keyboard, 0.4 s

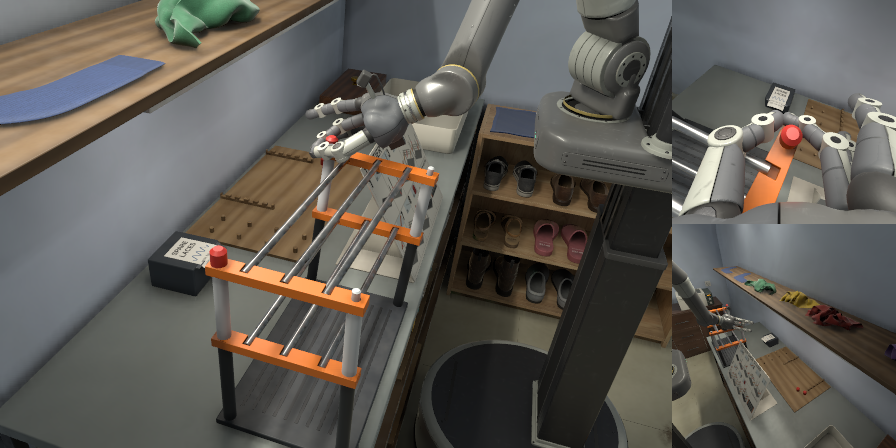R -6 476 1006, -86 50 5, 1 -9 100, 0, tips 0 -12 173, 30 92 177, 0 6 174, -30 93 177. Base. Camera 820, 3 54 84, 100 -5 0

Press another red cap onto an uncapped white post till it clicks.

> r6 s1 z8 thumb 0 -13 5 index 0 26 -14 middle 0 23 9 ring 0 24 -14
